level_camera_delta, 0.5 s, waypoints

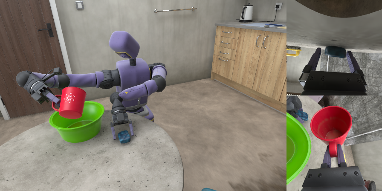R -331 302 599, 81 38 -45, 8 -82 -56, 14. L -115 506 653, 19 65 -74, 97 0 26, 68. Camera 525, -2 44 90, 100 5 0

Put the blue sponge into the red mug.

R508487487509504499486 L500502500500500500456
